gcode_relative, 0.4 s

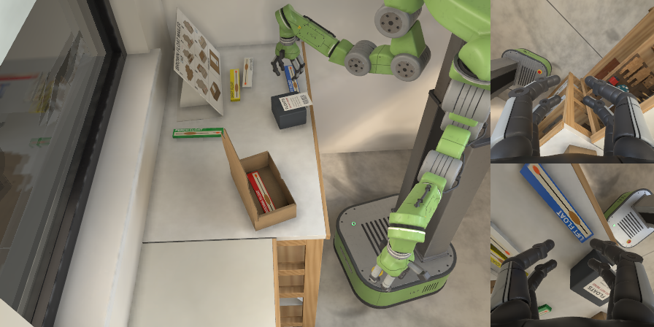R 341 -490 108, 0 1 -100, -67 74 1, 53, tips 18 -34 146, 18 35 146, -18 34 146, -18 -34 146. L 360 441 124, 0 0 -100, 91 42 0, 37, tips 18 26 147, 18 -26 147, -18 -26 147, -18 26 147. Base. Camera 794 909 1302, -11 -64 -76, -96 26 -8

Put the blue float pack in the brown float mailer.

T1 G91 G1 X-28.0 Y-51.9 Z-0.5 A0.0 B-0.3 C28.9 S53.4
T2 G91 G1 X0.0 Y0.0 Z0.0 A0.0 B0.0 C0.0 S37.0
